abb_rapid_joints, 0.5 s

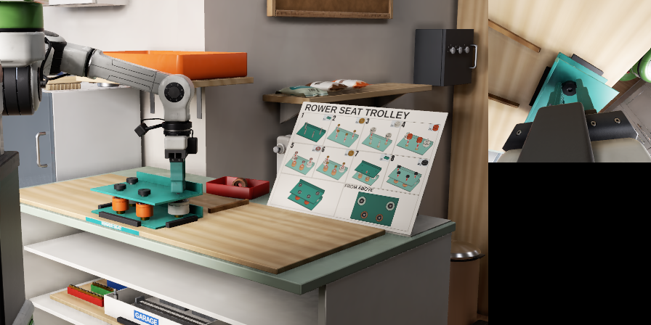R joints -5 99 104 105 -95 -74 -1, 625 -314 92, 0 0 -100, -99 13 0, 27. Torso joints 433. Base. Camera -1092 -309 449, 98 -9 -17, -9 -100 0
MoveAbsJ [-5.0,99.1,104.2,105.4,-95.4,-73.9,-1.3], vmax, fine, tool0;
g_MoveTo 26.8;
Set_torso [432.9];
Set_base [0.0,0.0,0.0];

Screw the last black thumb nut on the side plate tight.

MoveAbsJ [-5.4,96.8,102.4,105.3,-93.5,-76.4,64.5], vmax, fine, tool0;
g_MoveTo 14.8;
Set_torso [434.5];
